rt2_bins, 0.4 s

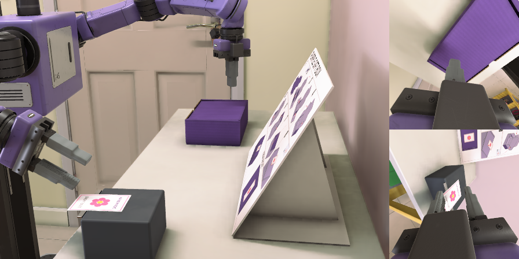R 332 -564 897, 86 -5 -50, 50 -4 86, 42. L 601 45 920, 0 0 -100, -92 -39 1, 0. Base. Camera 591 -1302 1198, -7 95 -30, 100 7 -3

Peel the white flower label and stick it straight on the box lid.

0 115 111 114 127 129 127 138 128 128 128 128 128 128 254 128 128 128
